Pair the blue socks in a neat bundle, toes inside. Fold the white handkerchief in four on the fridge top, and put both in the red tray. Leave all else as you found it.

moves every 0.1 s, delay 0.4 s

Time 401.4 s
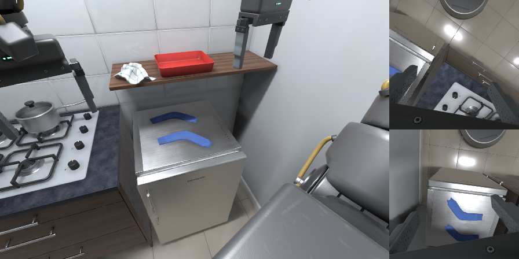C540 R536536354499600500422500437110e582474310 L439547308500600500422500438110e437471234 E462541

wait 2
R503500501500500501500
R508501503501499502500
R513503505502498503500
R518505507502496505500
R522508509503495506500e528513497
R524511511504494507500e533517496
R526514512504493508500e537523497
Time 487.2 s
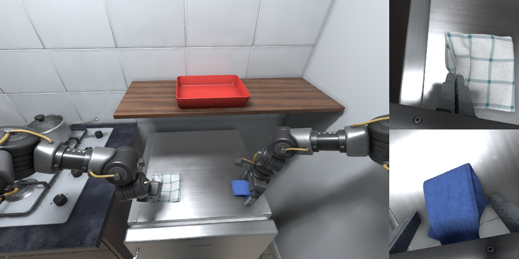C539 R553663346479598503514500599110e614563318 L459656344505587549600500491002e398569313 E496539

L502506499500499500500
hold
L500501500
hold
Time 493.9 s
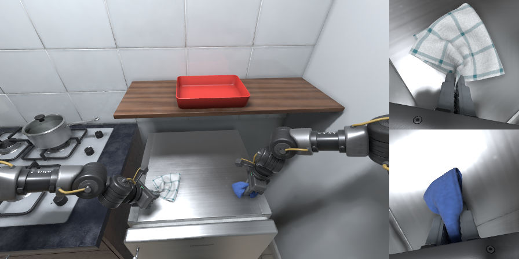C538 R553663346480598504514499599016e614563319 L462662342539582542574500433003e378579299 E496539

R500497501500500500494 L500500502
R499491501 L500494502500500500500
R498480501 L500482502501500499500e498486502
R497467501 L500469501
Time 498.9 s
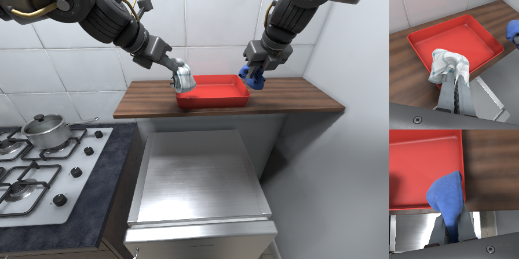C539 R546554383490588547598500522011e596498306 L486543379550565557575500434003e403507301 E496539

R498499517501504500500 L516527526496500505500
R498499516501504500500 L511532516495499505500
R497499516501504500500 L504536506494499505500
R496498517501503500500 L498536499494500506500
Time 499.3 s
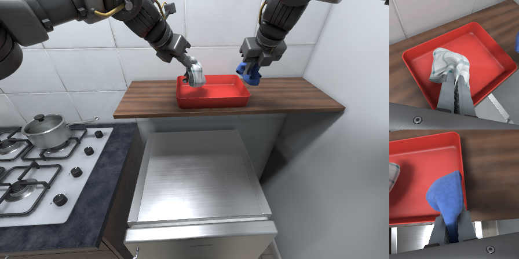C539 R545554389491588547598500518011e589499310 L495547395548569554575499434003e426510310 E496539

R496498517501503500500 L492535492493500507500
R497499517501504500500 L489532488493500507500
R497499516501504500500 L488527485494500505500
R498499515501503500500 L488522486495500504500
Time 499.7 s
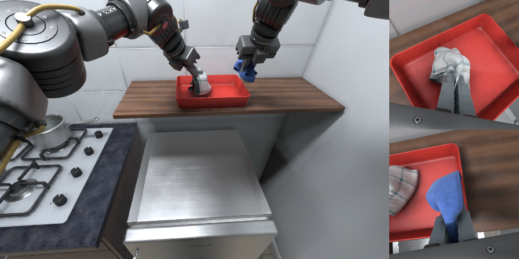C539 R544554397494587548599500513011e582500313 L501561405543577548575500434003e445518314 E496539

R499499511501503500500 L490514489496500503500
R499499507 L493509492497500502500
hold
R501499501 L500501498
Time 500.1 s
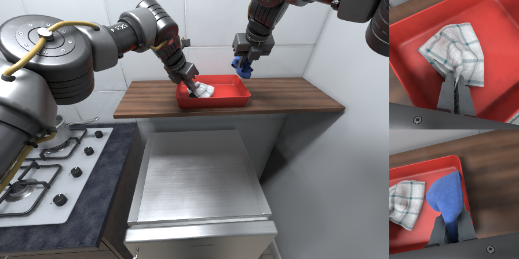C539 R543554404496587549600500509011e574502315 L498574401536584541575500434003e446521315 E496539

hold
hold
hold
hold
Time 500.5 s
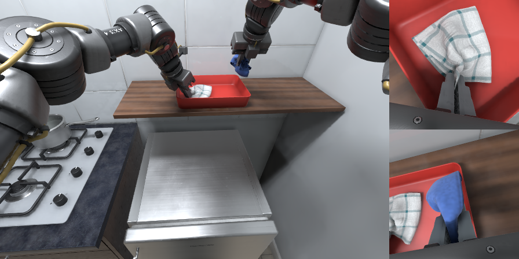C539 R542553407497587550600500507011e569504317 L494578398533587537575500434003e442521315 E496539

hold
hold
hold
hold
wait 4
